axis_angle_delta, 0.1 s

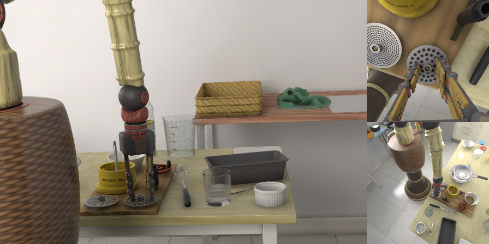R 544 -22 46, -1 0 -100, 74 -67 0, 35. Base. Camera -827 -961 595, 85 49 -21, 49 -87 -6

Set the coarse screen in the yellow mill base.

position: 0.0 0.0 0.0; gripper: 1.1
base: 0.0 0.0 0.0
